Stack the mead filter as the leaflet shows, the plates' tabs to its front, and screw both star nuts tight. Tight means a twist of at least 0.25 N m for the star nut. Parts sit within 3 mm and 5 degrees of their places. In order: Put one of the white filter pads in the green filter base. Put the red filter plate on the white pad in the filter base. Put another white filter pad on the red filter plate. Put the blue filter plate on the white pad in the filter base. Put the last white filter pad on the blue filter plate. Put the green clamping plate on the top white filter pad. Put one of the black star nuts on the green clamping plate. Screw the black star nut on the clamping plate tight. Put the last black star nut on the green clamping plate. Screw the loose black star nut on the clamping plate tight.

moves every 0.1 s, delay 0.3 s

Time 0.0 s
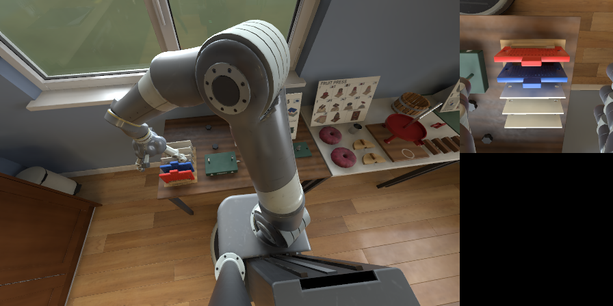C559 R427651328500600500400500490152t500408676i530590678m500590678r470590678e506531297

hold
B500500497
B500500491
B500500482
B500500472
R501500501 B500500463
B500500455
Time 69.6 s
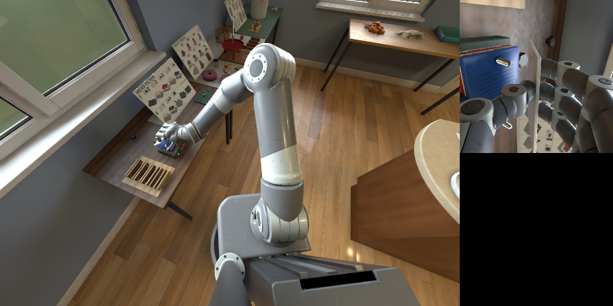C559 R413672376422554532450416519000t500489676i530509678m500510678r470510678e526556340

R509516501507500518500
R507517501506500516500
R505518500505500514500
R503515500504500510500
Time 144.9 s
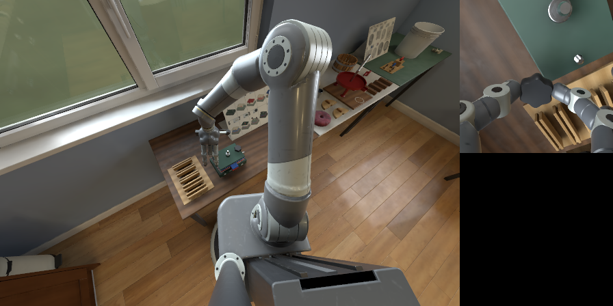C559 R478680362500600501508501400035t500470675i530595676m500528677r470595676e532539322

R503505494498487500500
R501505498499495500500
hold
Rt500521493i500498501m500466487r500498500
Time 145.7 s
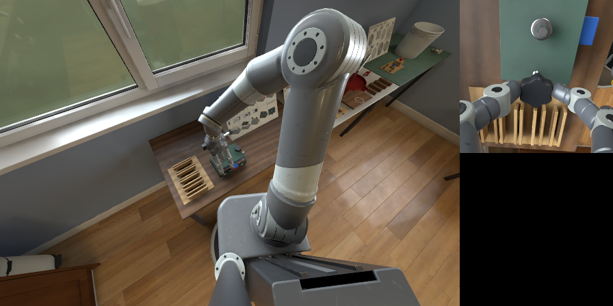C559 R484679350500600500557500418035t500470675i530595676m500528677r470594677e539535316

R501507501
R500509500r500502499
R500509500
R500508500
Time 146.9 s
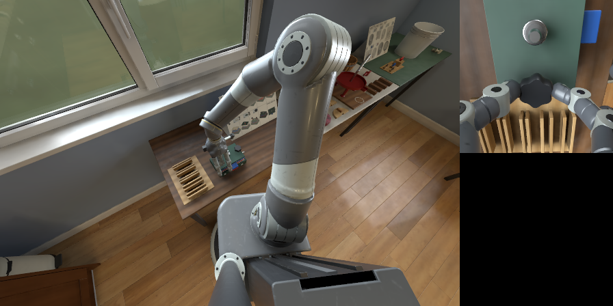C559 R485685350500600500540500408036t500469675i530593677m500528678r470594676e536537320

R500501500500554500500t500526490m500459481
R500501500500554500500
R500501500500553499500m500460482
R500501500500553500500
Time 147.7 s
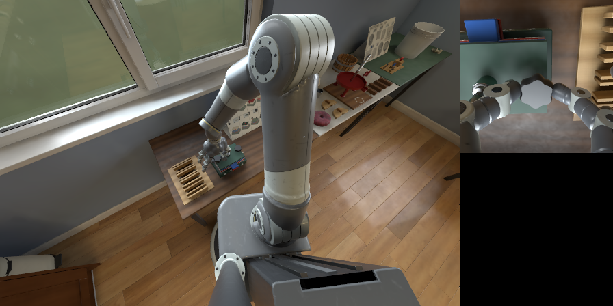C559 R485685350500600500407500464035t500470675i530594677m500528677r470595676e524533312

R501501501500554500500
R501501501500554500500
R501501500500553500500e483500491
R501501500500554500500
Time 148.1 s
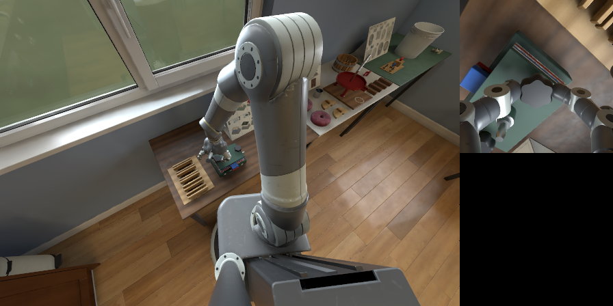C559 R484685350500600500410500544035t500470675i530594677m500528677r470595676e518533309

R501501500500554500500
R501501500500553500500
R501501500500554500500
R502501500500554500500
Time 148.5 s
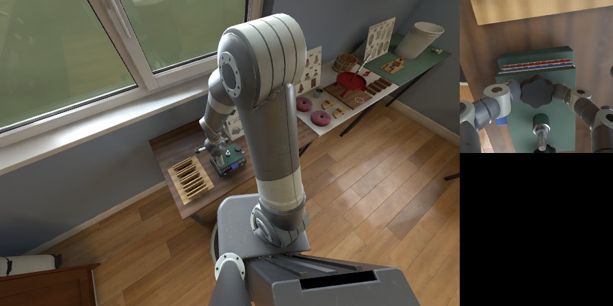C559 R484685350500600500472500596035t500470675i530594677m500528677r470595676e512533305

R502501500500553500500
R501501500500553500500
R501501499500554500500
R501501499500554500500
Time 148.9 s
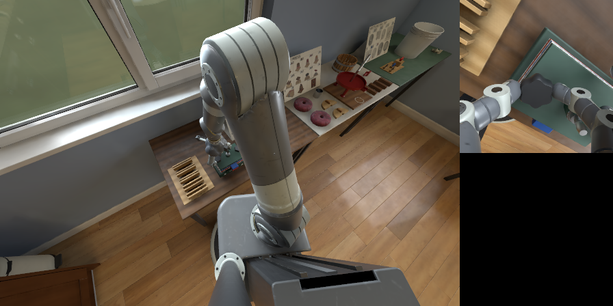C559 R484685350500600500551500586035t500470675i530594677m500528677r470595676e506533301

R501501499499554500500
R501501499499554500500
R501501499500553500500
R501501499500553500500
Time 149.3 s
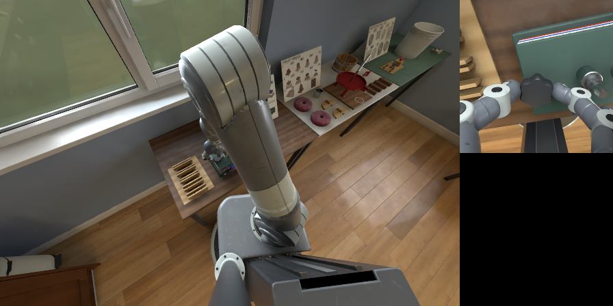C559 R484685350500600500598500521035t500470675i530594677m500528677r470595676e499534297

R501501499500554500500
R500501499500554500500
R500501499500551499500
R500501499500547500500
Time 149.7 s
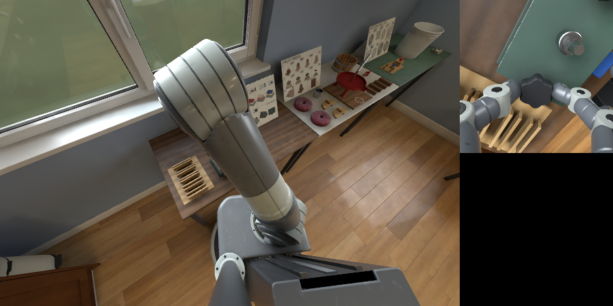C559 R485685350500600500582500442035t500470675i530594677m500528677r470595676e492536293

R500501499500534500500
R500501500500515500500
hold
hold
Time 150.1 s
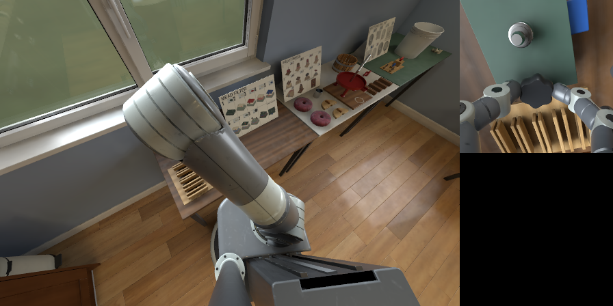C559 R485685350500600500517500401035t500470675i530594677m500528677r470595676e483540287

Rt500520494m500468488
Rt500507498m500489497
Rt500499500m500501500
Rt500498500m500502500
Rt500497500m500502500
Rt500497500m500502500
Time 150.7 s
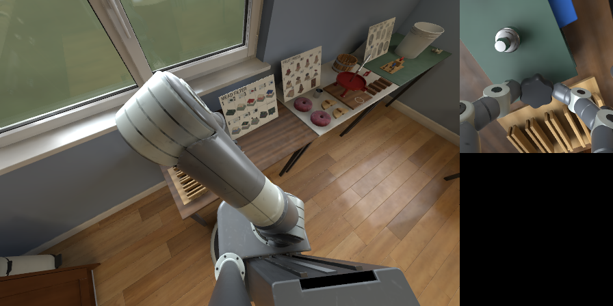C559 R485685350500600500504500400037t500469675i530594677m500529678r470595676e481542286

R500500499t500497500
hold
R500500500500497500500i500515492m500502500r500514492
R500499500500482500500t500499501i500519489r500520489
R500498500500465500500t500499501i500520488m500502500r500522487
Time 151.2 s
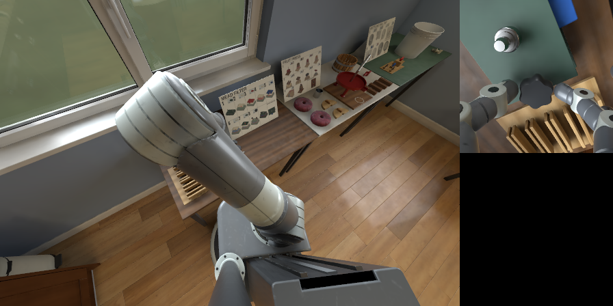C559 R485686350500600500504500400043t500466675i530594677m500532678r470595676e481542286

R501498500500455500500t500499501i500516489r500517488
R500498500500450500500t500499500i500512491r500511491
R500498500500448500500i500509493r500507494
R500498501500448500500
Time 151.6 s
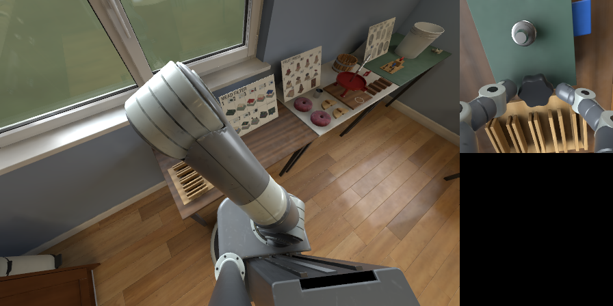C559 R485685350500600500540500409047t500464676i530613666m500534678r470615665e484540288

R500499500500448500500r500502498
R500500500499448500500
R500500500499448500500r500501499
R500500500500448500500
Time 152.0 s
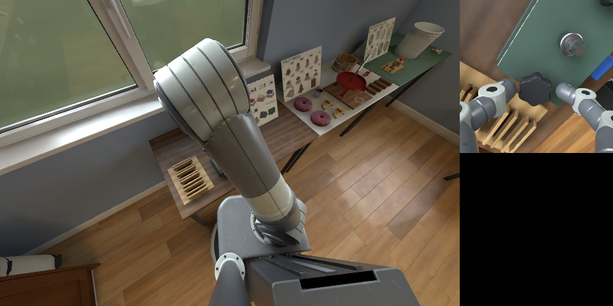C559 R485685350500600500594500466048t500464676i530624657m500534678r470623658e493536292

R500500500500448500500
R500499500500448501500i500500499
R501499502499448501500
R501500500499448500500i500501499
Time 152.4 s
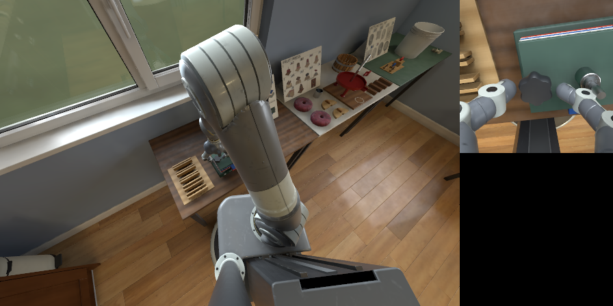C559 R485685350501600500589499546046t500463676i530624657m500533678r470625657e500534297

R500500499500448500500i500505496
R500500499500448500500i500505496
R500500500500448500500i500503497
R500500501500448500500
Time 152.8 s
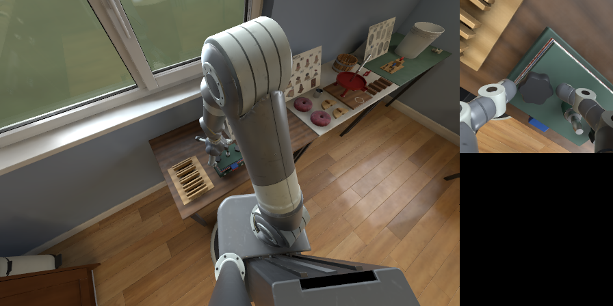C559 R485685350500600500527500596048t500463676i530621660m500534678r470625657e507533301

R500500500500448500500
R500500500499448500500i500503497
R501500500499448500500
R500500500500448500500
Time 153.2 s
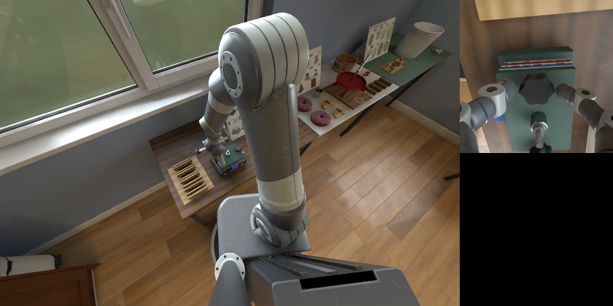C559 R485685350500600500448500585048t500463676i530623659m500534678r470625657e513532305

R500500500500448500500
R500499500500448500500i500503497
R501500500500448500500
R501500500500448500500
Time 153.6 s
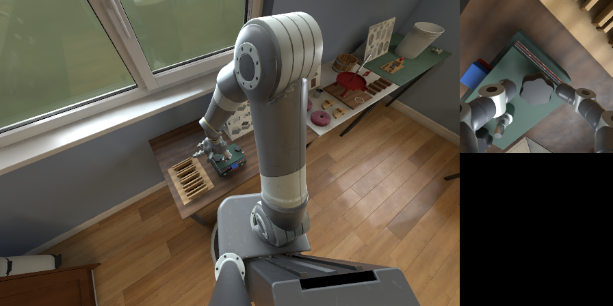C559 R485685350500600500402500520048t500463676i530623659m500534678r470625657e518532308

R500500500500448500500
R500500500500448500500
R500501500500448500500
R500501500500448500500
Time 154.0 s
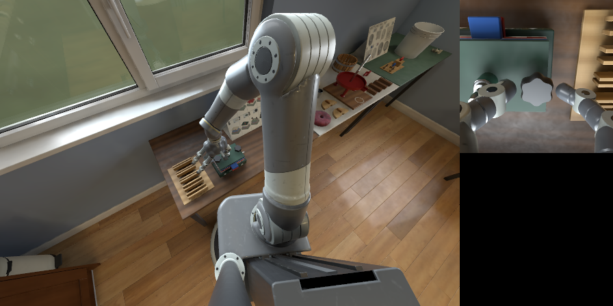C559 R485684350500600500418500442048t500463676i530622659m500534678r470625657e524533312

R500501500500448500500
R500501500500449500500
R500502500500453500500e510505508
R500502500500459500500
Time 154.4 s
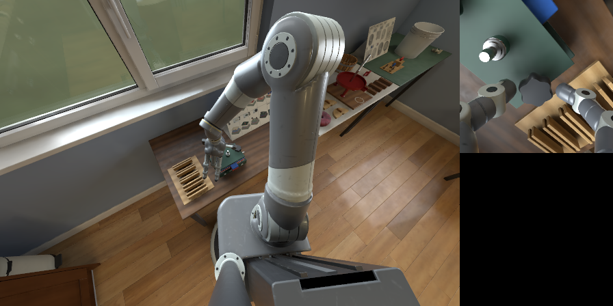C559 R485685350500600500487500401048t500463676i530622659m500534678r470625657e531535316

R500501500500476500500
R500500500
hold
hold
